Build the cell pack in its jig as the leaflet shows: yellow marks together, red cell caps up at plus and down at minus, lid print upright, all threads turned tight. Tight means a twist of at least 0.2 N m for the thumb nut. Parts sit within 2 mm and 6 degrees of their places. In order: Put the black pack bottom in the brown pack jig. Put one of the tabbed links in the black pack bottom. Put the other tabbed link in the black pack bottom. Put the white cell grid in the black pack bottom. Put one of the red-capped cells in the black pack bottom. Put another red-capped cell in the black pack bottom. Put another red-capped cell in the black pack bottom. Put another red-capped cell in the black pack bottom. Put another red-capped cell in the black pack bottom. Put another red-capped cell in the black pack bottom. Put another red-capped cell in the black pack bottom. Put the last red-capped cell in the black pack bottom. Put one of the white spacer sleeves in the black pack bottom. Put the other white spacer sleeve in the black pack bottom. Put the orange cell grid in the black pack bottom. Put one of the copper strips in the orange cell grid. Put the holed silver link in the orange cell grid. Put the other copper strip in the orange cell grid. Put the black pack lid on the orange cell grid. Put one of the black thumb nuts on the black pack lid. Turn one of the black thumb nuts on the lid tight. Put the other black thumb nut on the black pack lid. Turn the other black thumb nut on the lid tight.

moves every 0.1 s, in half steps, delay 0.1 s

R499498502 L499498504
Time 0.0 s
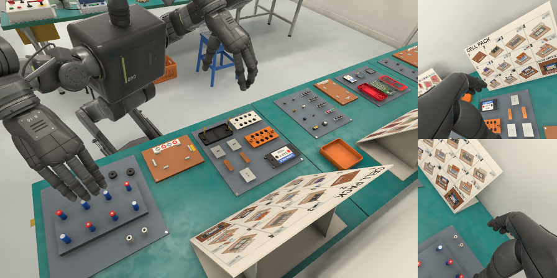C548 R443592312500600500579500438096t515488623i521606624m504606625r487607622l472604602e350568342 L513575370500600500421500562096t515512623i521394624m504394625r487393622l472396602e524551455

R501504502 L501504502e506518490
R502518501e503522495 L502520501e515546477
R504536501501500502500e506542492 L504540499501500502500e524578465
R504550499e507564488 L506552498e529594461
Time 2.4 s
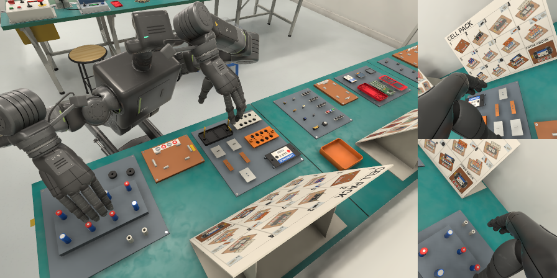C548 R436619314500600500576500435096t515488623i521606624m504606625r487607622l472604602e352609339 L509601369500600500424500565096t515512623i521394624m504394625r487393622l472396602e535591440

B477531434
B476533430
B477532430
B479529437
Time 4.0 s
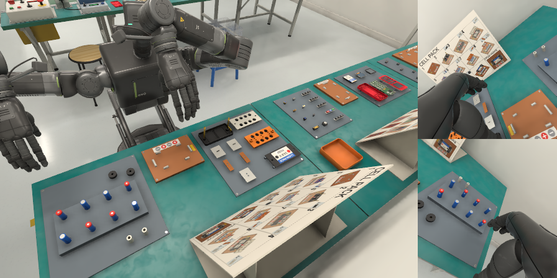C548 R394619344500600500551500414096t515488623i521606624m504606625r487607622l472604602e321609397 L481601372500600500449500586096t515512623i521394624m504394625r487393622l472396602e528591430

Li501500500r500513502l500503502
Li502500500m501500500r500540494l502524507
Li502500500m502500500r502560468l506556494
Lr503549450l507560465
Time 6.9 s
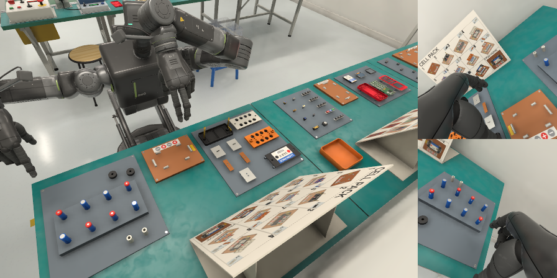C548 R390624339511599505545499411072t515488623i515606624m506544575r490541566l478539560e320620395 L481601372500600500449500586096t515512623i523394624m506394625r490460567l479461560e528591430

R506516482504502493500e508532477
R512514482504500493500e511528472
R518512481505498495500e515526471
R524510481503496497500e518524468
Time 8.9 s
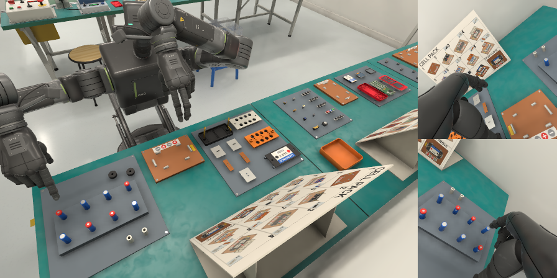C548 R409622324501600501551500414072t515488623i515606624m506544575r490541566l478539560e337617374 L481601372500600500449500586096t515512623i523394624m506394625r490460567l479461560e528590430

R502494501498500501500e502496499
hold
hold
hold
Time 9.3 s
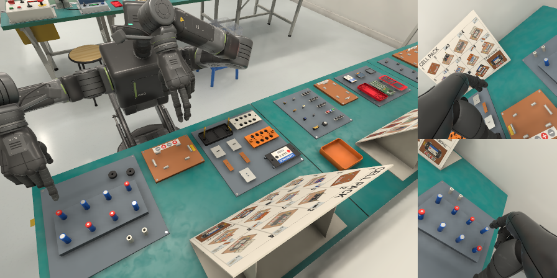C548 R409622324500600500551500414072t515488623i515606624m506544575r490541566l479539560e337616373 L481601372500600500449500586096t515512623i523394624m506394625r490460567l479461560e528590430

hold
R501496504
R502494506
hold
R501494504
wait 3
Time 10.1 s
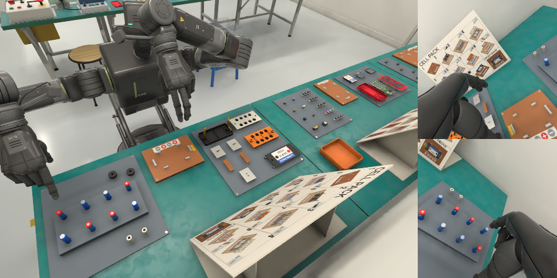C548 R410622324500600500551500414072t515488623i515606624m506544575r490541566l478539560e337615373 L481601372500600500449500586096t515512623i523394624m506394625r490460567l479461560e528590430

L519516516t500495501i500508501m500505500e525502516
L537536530t500490501i500514501m500511500e550498539
L552558540t500489501i501514500m500512500e572500560
L557568543t500488500i501504500m500512500e570496570
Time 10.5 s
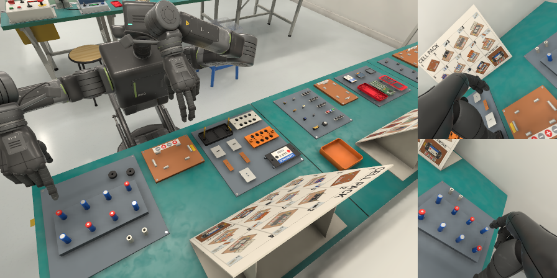C548 R409622324500600500551500414072t515488623i515606624m506544575r490541566l478539560e337615373 L485606376500600500449500586085t515505624i523406625m506402625r490460567l479461560e532590434

L557576545t500495500i500503500m500505500e569494581
L557578545t500499500m501500500e562502577
L557578545t500495500i500505500m500502500r500499499l500499499
L557578545t500498500i500501500m500502500
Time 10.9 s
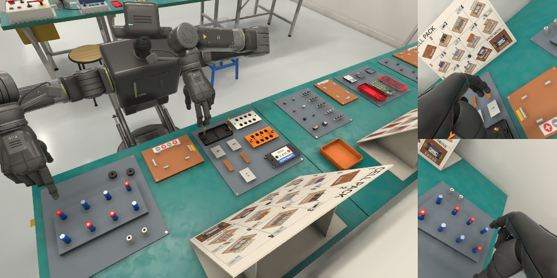C548 R409621325501600500551500414072t515488623i515606624m506544575r490541566l478539560e337616373 L498623385500600500449500586071t515497624i524412625m506409625r490460566l479461560e549591452

L557580543t500494500i500502500m500503500
L554578541t500501500i500499500m500501500
L547570537
L540560533e532536543
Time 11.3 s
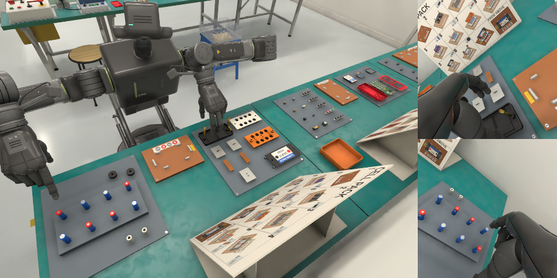C548 R410621324500600500551500414072t515488623i515606624m506544575r490541566l479539560e337616373 L509639393500600500449500586068t515494624i524412625m506411625r490459566l479461559e560602462

L529546523i500499500
L519534516
L510518508
hold
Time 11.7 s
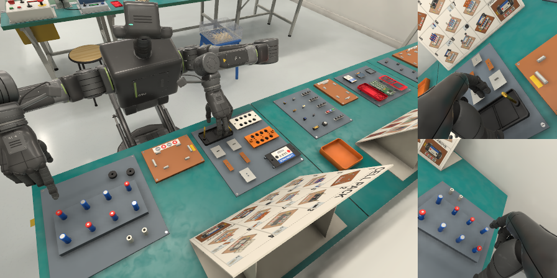C548 R410621324500600500551500414072t515488623i515606624m506544575r490541566l479539560e337616373 L513647396500600500449500586069t515495624i524411625m506411625r490459566l479461559e563607467

L501498502
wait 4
L501496504
hold
L501496504
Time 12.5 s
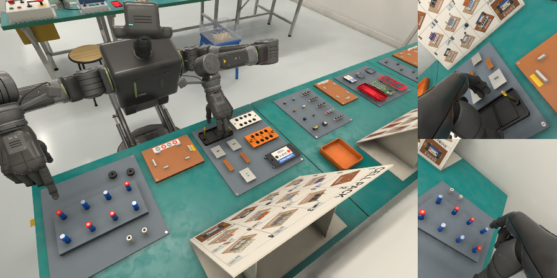C548 R410622324500600500551500414072t515488623i515606624m506544575r490541566l479539560e337616373 L513647396500600500449500586069t515495624i524411625m506411625r490459566l479461559e563606467

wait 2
Rt500505501i500495501 L502510501
Rt500511502i500490502 L502524501
Rt500512501i500488501 L502528501
Rt500511499i500487494 L501524502
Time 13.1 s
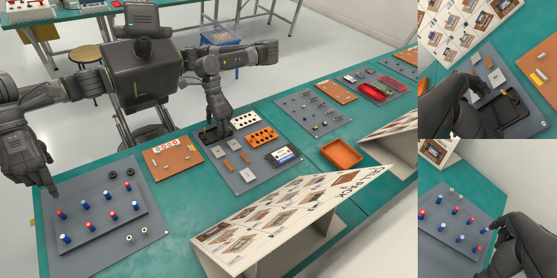C548 R409621324500600500551500414064t515493624i515600625m506544575r490541566l478539560e337616373 L513649396500600500449500586069t515495624i524411625m506411625r490459566l479461559e563608467

Rt500510493i500489490 L501520502
Rt500511487i501489484 L501518504
Rt501511484i501489488 L501510504
Rt501510488i501489493
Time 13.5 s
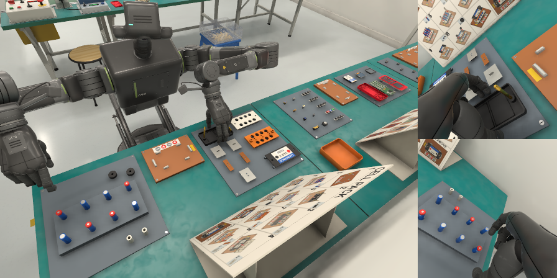C548 R410622324500600500551500414039t516509618i516582614m506544575r490541566l479539560e337616373 L513654396500600500449500586069t515495624i524411625m506411625r490459566l479461559e564610466

Rt501512494i501490498
Rt500510498i501489500
Rt501510500i501490500
Ri501495500
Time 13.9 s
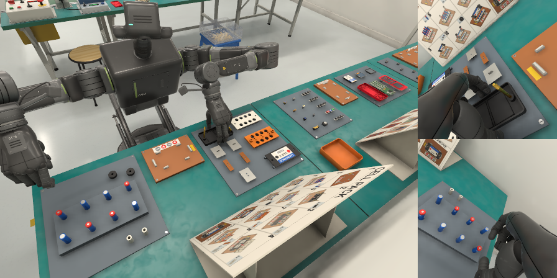C548 R410621324500600500551500414015t517525606i517566608m506544574r490541566l479539560e337616373 L513654396500600500449500586069t515495624i524411625m506411625r490459566l479461559e564611466

Rt501504500i501497500 Lt500495500i500504500m500504500
Rt500500499i500498500 Li500505500m500505500
Rt500501498i501492497m500500498r500500498l500501498 Lt500495500i500505500m500505500
Rt500501500i500499500m501500500r500499500l500500499 Lt500495500i500505500m500505500
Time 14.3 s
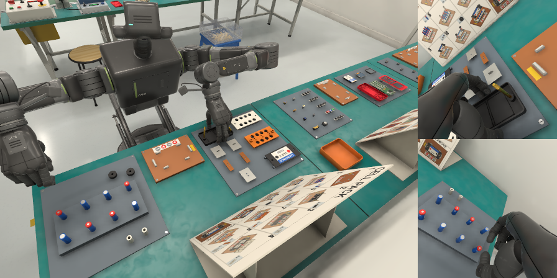C548 R410622324500600500551500414008t518530606i518562608m506544574r490541566l478539560e337616373 L513654396500600500449500586061t515491624i524415625m506415625r490459566l479461559e564610466

Rt500501500i500498499 Lt499500500i500505500m500501500
Rt501508497i501495497m500500498r500500498l501500499 Lt500495500i500502500m500502500
Rt500502500i500502500m499500500r500501500l501500500 Lt501487499i499504500m500505499r500500498l500500498
Ri499504502 Lt501480498i499507499m500508498r500500497l501500497
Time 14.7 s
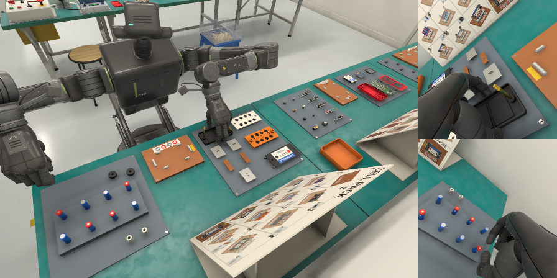C548 R410622324500600500551500414000t518535604i519556605m506544573r490540565l479539559e337616373 L513654396500600500449500586059t515491624i524417625m506417625r490459565l479461559e564610466

Rm500500502l500500501 L501492502t501482498
L501476502t501481498i500510499m500510498r500500497l501499498
L491464496r500500497l500500498
L470462481l500500498
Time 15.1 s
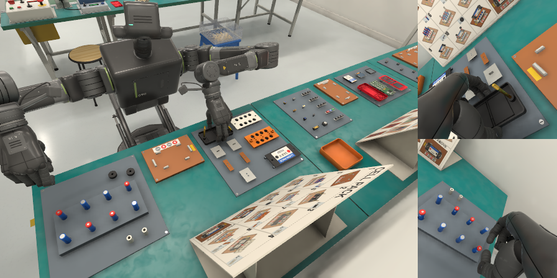C548 R410622324500600500551500414004t518533606i518561608m506543574r490541566l479539559e337616373 L513652396500600500449500586057t515489624i524417625m506417625r490459562l479460556e563609466

L447470464r500500497l500500498e467468436
L429478451e451466416
L421488444r499499497l500499498e443472410
L417494443e439480411
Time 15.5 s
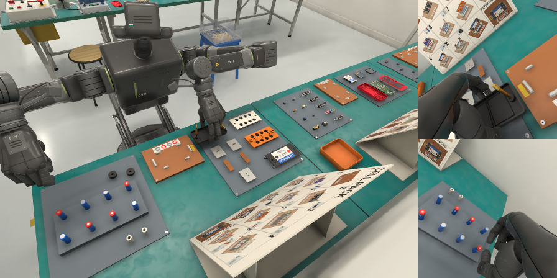C548 R410622324500600500551500414005t518533606i518561608m506543574r490541566l479539559e337616373 L504647390500600500449500586057t515489624i524418625m506417625r491460559l479460554e558604456

L417498445e434484416
L422502446r500499499l500499498
L426504447
L434506455
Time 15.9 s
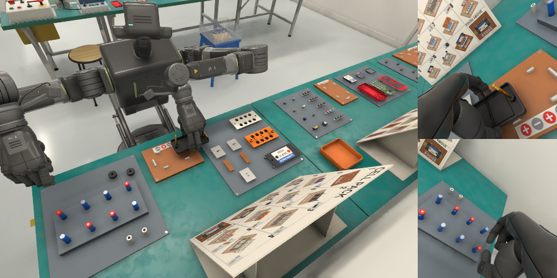C548 R409622324500600500551500414005t518533606i518561608m506543574r490541566l479539559e337616373 L486647377500600501449499586057t515490624i524418625m506417625r490458557l478458551e541600435

L445506465r500499499
L462506475
L476506486
L490504494
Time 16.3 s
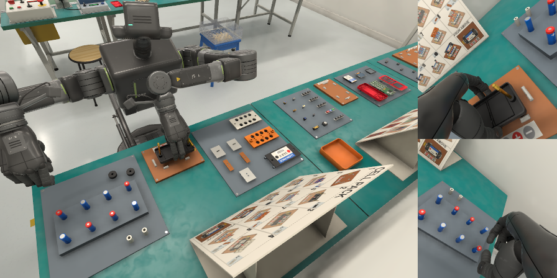C548 R409622324500600500551500414005t518533606i518561608m506543574r490541566l479539559e337616373 L476649369500600501449500586057t515490624i524418625m506417625r490457556l478458551e533601428

hold
L501498502
hold
hold
L501502502
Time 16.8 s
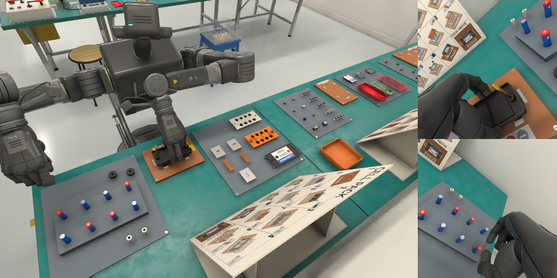C548 R410621324500600500551500414005t518533606i518561608m506543574r490541566l479539559e337616373 L475650369500600500449500586057t515490624i524418625m506417625r490457556l478458550e533601427

L502506501499498498500
L502510501
L501510502
L501510502
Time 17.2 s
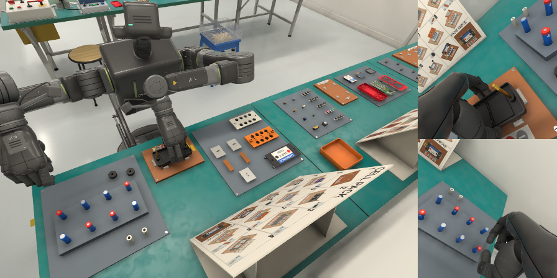C548 R410622324500600500551500414005t518533606i518561608m506543574r490541566l479539559e337616373 L475651369501600500448500586057t515490624i524418625m506417625r490457556l478458550e533602427

L501508502
L501504502
hold
L501498504
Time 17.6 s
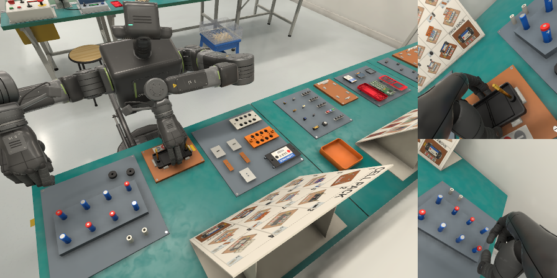C548 R410622324500600500551500414005t518533606i518561608m506543574r490541566l479539559e337616373 L475653368501600500448500586057t515490624i524418625m506417625r490457556l478458550e533603427

hold
Lt502481498
L501498502t501488499i499506500m500506499
Lt500498500i500501500m500501500
Lt500501500i500499500m500499500
Lt500501500i500498500m500498500
Lt500502500i500498500m500498500
Lt500502500i500497500m500498500
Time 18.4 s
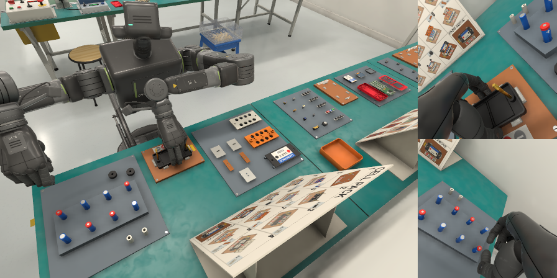C548 R410622324500600500551500414005t518533606i518561608m506543574r490541566l479539559e337616373 L475653369501600500448500586062t515492624i524415625m507415625r490457556l478458550e533603427

Lt500504500i500496500m500496500r500501502l500501502
Lt500503500r500501504l500501503
Lr500503505l501502506
Lr500501506l500501504
R512498507 L501492504l500500502e499492502
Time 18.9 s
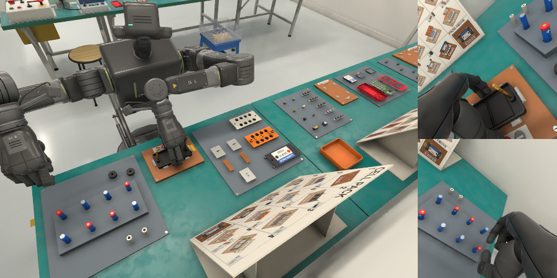C548 R410622324500600500551500414005t518533606i518561608m506543574r490541566l479539559e337616373 L475653368501600500448500586069t515495624i524412625m507412625r490459560l478460554e533603427

R537498521 L503476505r500499503l500500502e498482507
R565500534 L516460512r500500502
R588504545 L545458528500500500500r500500502
R600510548 L571466543l501500501
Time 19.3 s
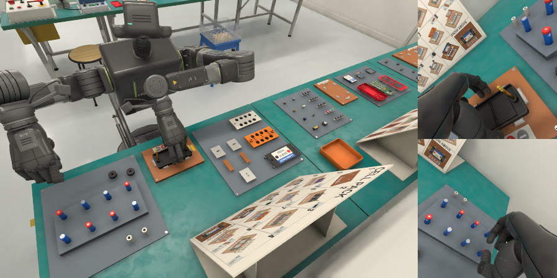C548 R418622329500600500551500414005t518533606i518561608m506543574r490541566l479539559e342612370 L477648370501600500448501586069t515496624i524412625m507411625r490459565l478460558e535600430

R604514549 L588468551r500500501l501500501
R603514551e564472469 L591468554
R601514552500500500500e571468471 L590468557l500501501e570498583
R598516551 L590470557e565504590
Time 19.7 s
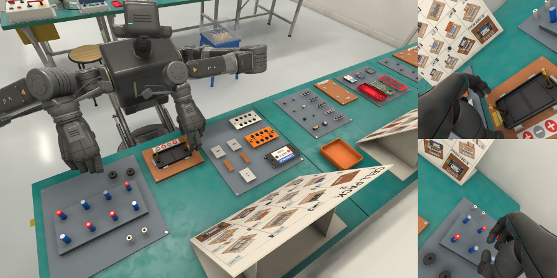C548 R439625338500600500551500414005t518533606i518561608m506543574r490541566l479539559e355607363 L494643380501600500448500586069t515496624i524412625m507411625r490460566l479460559e550600445

R600516550 L592468556e558508592
R600520550 L594474558e555516597
R602520549 L593472556
R600520550 L592472556
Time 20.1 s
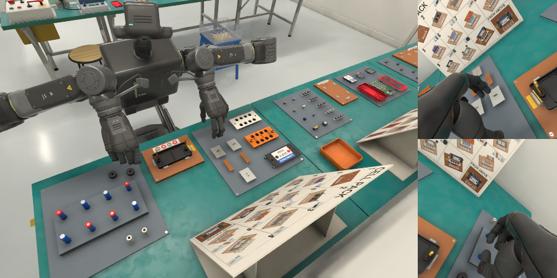C548 R456629347500600500551500414005t518533606i518561608m506543574r490541566l479539559e368603359 L510638389501600500449500586069t515496624i524412625m507411625r490460566l479461559e559601460

R598520551 L592472556500502500500
R598522551e605484497 L592472558
R598524549e604486503 L592474556
R598524549e605494507 L591472554
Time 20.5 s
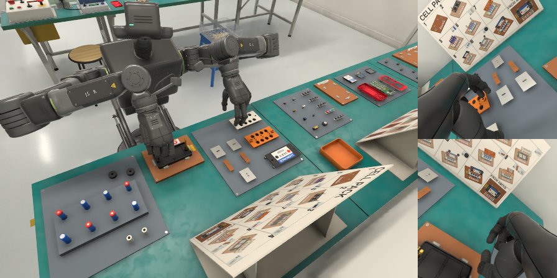C548 R477633356500600500551501414005t518533606i518561608m506543574r490541566l479539559e389599357 L529633401500600500449500586069t515496624i524412625m507411625r490460566l479461559e566607480

R598528549e607500513 L591474554
R597530547e607502519 L592474556
R595532545 L592474556
R588534545 L589474555500500500500
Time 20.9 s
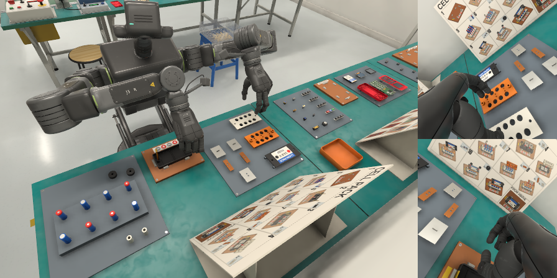C548 R497639366499600500551501414005t518533606i518561608m506543574r490541566l479539559e410598360 L548628412500600500449500586069t515496624i524412625m507411625r490460566l479461559e567612497

R577536540 L589476555
R560536532 L587476554
R540532518 L577480548
R521524511 L562484539
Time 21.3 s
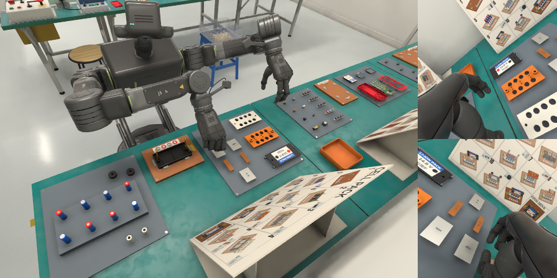C548 R514648374499600500551501414005t518533606i518561608m506543574r490541566l479539559e428602365 L568623424500600500449500586069t515496624i524412625m507411625r490460566l479461559e566618511

R505512505 L545490529
L530494521
L513498509
hold
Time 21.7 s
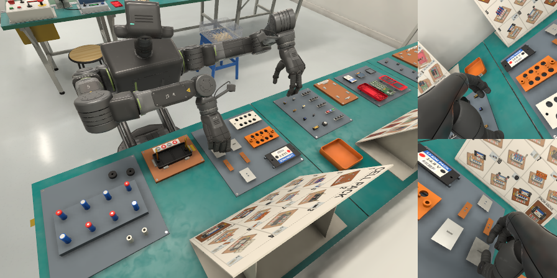C548 R516650375500600500551500414005t518533606i518561608m506543574r490541566l479539559e429603365 L577622429500600500449500586069t515496624i524412625m507411625r490460566l479461559e565619514

hold
R498498501
Re503496503
hold
hold
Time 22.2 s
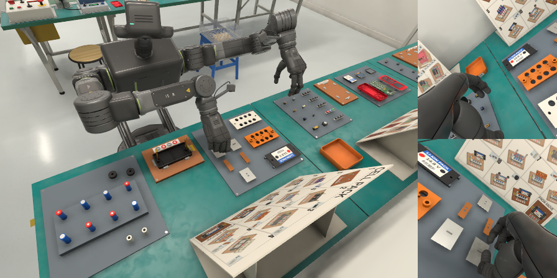C548 R516650375500600500551500414005t518533606i518561608m506543574r490541566l479539559e429603366 L578622429500600500449500586069t515496624i524412625m507411625r490460566l479461559e565619514

Lt500503501i498496501m499509498
Lt500509500i495490500m498527486
Lt500513499i494486499m499541465
Lt500512498i494488498m501531459
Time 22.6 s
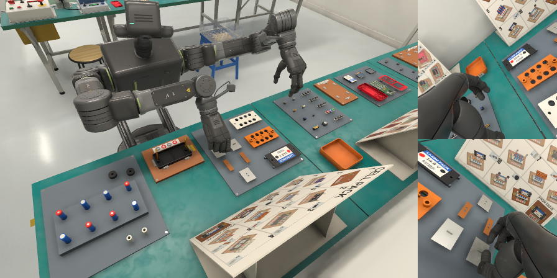C548 R516650375500600500551500414005t518533606i518561608m506543574r490541566l479539559e429603366 L578622429500600500449500586069t515502625i521404626m505433616r490460566l479461559e565619514

Li496494498m501515470
Lt500504499
Lm500502493
Lm500500495
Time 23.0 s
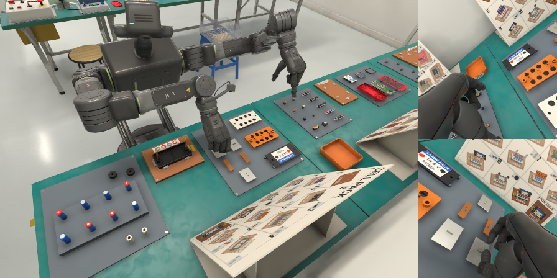C548 R516650375500600500551500414005t518533606i518561608m506543574r490541566l479539559e429603366 L578622429500600500449500586070t515511623i516397625m506456579r490460566l479461559e565619514

hold
R498500499 Lt500491502i500503501
R496510499 Lt500485502i500509501
R495522497 Lt500485499i499511500
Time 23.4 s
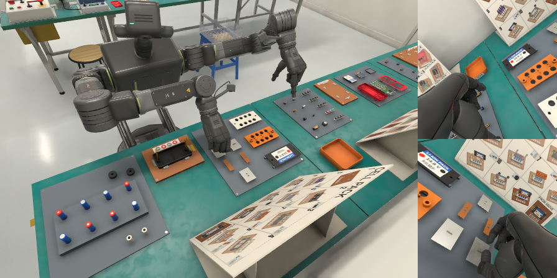C548 R516651375500600500551500414005t518533606i518561608m506543574r490541566l479539559e429603365 L578622429500600500449500586064t515507624i516400626m506456574r490460566l479461559e565619514

R495526497 Lt500489494i500509496
R498522499 Lt500490487i500508490
R498516501 Lt501489485i501511483
R498514501 Lt501490488i501510486
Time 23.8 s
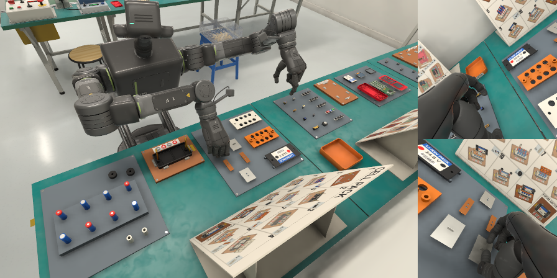C548 R516655374500600500551500414005t518533606i518561608m506543574r490541566l479539559e429605365 L578622429500600500449500586041t515491618i515414621m506456574r490460566l479461559e565619514

R498508501 Lt501488494i501510492
Lt501490498i501510498
Lt501489500i501512500
Li501510500
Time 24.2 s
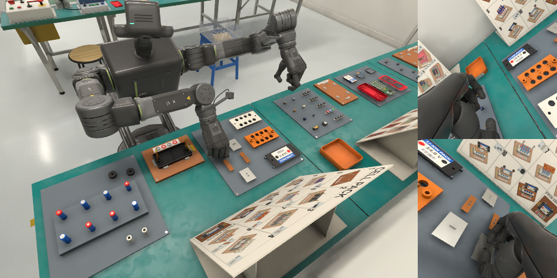C548 R516657374500600500551500414005t518533606i518561608m506543574r490541566l479539559e429607364 L578622429500600500449500586020t517477607i517428608m506456574r490460566l479461559e565619514

Lt500496500i500505500
R496498501 Lt500496500i500503500
Lt499505499i500503499
L496496499t500501498i501507498m500500498r500500498l500499498
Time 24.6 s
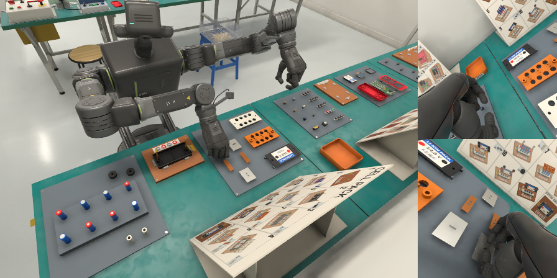C548 R516657374500600500551500414005t518533606i518561608m506543574r490541566l479539559e429607364 L578622429500600500449500586008t517469607i518437608m506456574r490460566l479461559e565619514

R498498501 L494496500t500498500i500501500m500500501r500501500l501500500
Lt501497501r500500501l500500501
Lt501500500i500499500r500500501l500500501
Lt501498498i501503498m500500499r500500499l500500499
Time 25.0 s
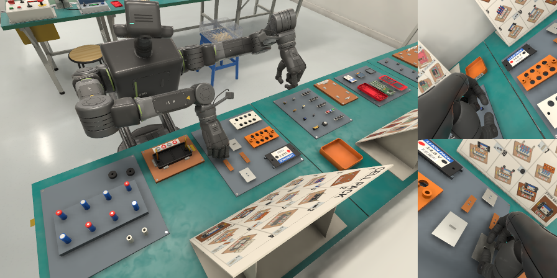C548 R516657374500600500551500414004t518533606i518561608m506543574r490541566l479539559e429607364 L577622429500600500449500586006t518469606i518439607m506457574r490460566l478461559e565619514

Ri500499500 Lt500498500i500499500m500499500r499500500l501500500
Rt500504500i501495500 Lm500500501
Li499498501m500500501r500500501l500500501
Ri501495500
Rt500502500i500495500
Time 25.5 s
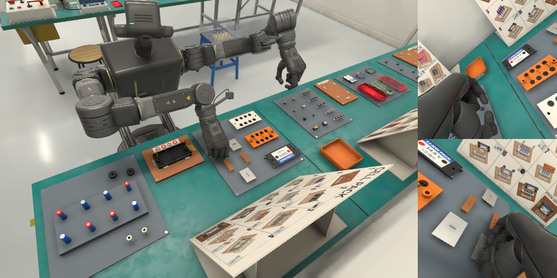C548 R516657374500600500551500414000t518536606i519557608m506543574r490541566l479539559e429607364 L577622429500600500449500586005t518467607i518439608m506457575r490460566l479461559e565619514

Ri500495500
Rt500498500i500500499
Rt500500499i500499499m500500498r500500499l500500499
Rt501504498i501496498m500500497r500500497l501500497
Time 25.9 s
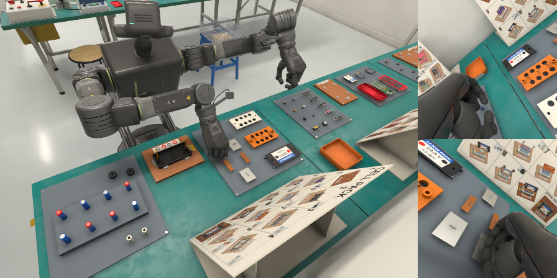C548 R516657374500600500551500414000t518536606i519553607m506543574r490541566l479539559e429607364 L577622429500600500449500586004t518467607i518439608m506457575r490460566l479461560e565619514

R498492501m500500497
R498482501t500499501i500501501m500500502r500500501l500500501
R496468501t500501500i499500500m500500502
R492456500t500503499i500497499m500500498r500500499l500501499e498476507
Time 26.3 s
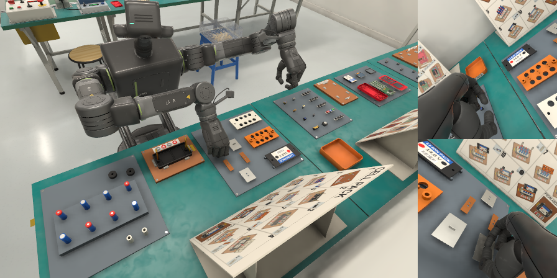C548 R516655374500600500551500414000t518538606i519552607m506543573r490540565l479539558e429606364 L577622429500600500449500586004t518467607i518439608m506457575r490460566l479461560e565619514

R477444498t500504498i501496498r500500497e480468501
R456432497500504500500m500500497
R432432495500506500500t500504499i500497499m500500497r500500497l501500498
R415442493500508500500i500497499m500500497r500500497l500500498
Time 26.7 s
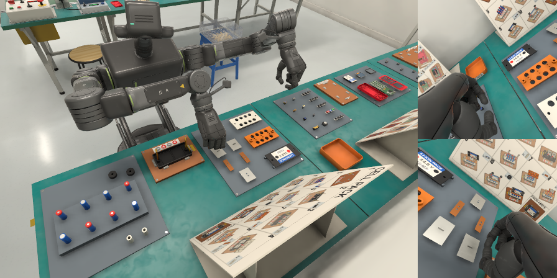C548 R510644374500600500549500413000t518539605i520550607m506543570r490540562l479540556e425600365 L577622429500600500449500586004t518467607i518439608m506457575r490460566l479461560e565619513

R407458492500508500500m500500497l500500498
R405470492500508500500i501496498m500500497r500500497l500500498e428482486
R411482493501506502500t500502499i500498499m500500497l500501498
R420492494501506502500m500501499r499501499
